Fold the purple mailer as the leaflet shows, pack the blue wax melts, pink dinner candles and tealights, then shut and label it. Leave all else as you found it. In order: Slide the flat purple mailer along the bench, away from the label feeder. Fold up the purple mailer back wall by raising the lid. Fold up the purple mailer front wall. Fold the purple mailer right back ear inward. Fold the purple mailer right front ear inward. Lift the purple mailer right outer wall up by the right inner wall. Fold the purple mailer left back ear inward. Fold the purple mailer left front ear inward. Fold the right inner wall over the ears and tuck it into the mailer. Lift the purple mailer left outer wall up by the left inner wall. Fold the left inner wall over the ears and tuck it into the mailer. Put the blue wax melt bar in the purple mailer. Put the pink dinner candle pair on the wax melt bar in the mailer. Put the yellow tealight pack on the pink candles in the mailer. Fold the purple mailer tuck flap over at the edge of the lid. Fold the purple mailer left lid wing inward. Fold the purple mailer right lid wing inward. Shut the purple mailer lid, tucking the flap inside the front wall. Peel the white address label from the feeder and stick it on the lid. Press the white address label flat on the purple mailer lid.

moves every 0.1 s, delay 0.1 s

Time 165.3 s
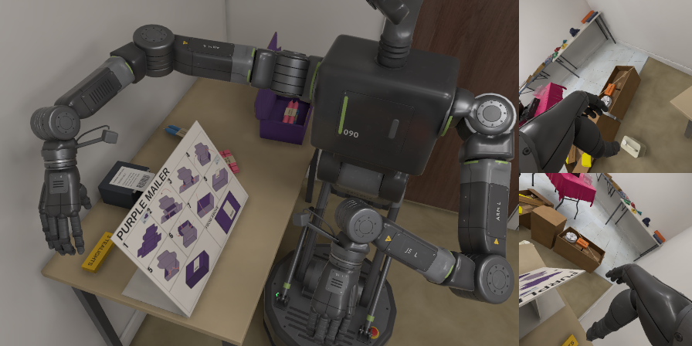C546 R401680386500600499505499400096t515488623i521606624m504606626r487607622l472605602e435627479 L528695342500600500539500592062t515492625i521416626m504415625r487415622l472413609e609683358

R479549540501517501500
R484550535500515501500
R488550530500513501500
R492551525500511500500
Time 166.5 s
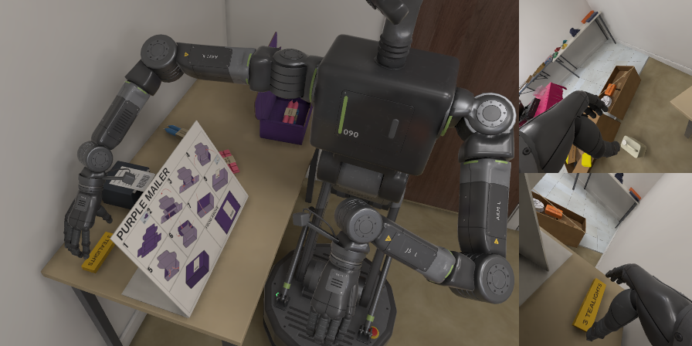C546 R390725411500600500469500405096t515488623i521606624m504606626r487607622l472605602e436638487 L528695342500600500539500592062t515492625i521416626m504415625r487415622l472413609e609683358

hold
hold
R501499499
R501498498
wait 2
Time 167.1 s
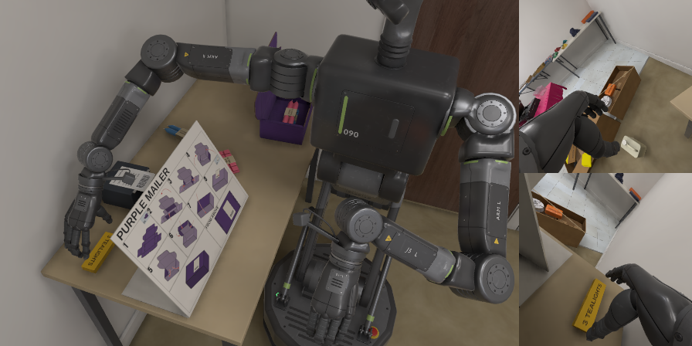C546 R390725410500600500469500405096t515488623i521606624m504606626r487607622l472605602e436638487 L528695342500600500539500592062t515492625i521416626m504415625r487415622l472413609e609683358

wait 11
Rt500497499i500504498m500502499r500501500
Rt499489495i500513493m500509495r500505498l500502499
Rt499483491i500520488m500513492r500511493l500507495
Rt501480486i500519486m500520486r500519486l498515488
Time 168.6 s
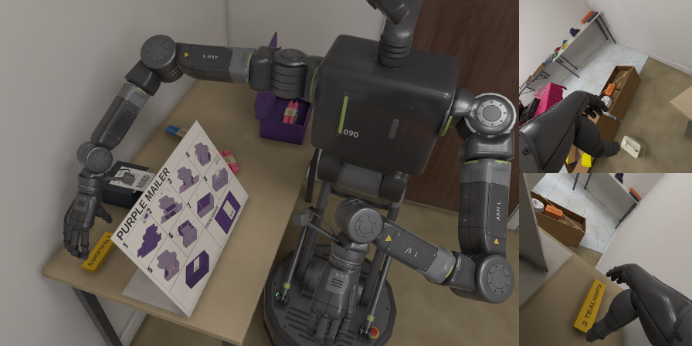C546 R390725410500600500469500405096t514481620i521613620m504611623r487610621l472606602e436638487 L528695342500600500539500592062t515492625i521416626m504415625r487415622l472413609e609683358

Rt499486489i500510491m500513490r501515489l498516485
Rt499493492i500506493m500510491l499512489
Rt500497496m500505495r500507494
Rt501499498l499504495
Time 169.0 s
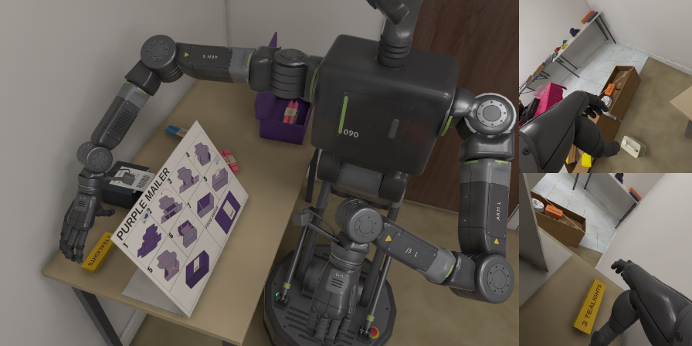C546 R390725410500600500469500405096t514465608i521628608m504628610r488626609l470621588e436638487 L528695342500600500539500592062t515492625i521416626m504415625r487415622l472413609e609683358

R502501500l499503496
R500513500500499500500
R499525499
R498530499e498514483
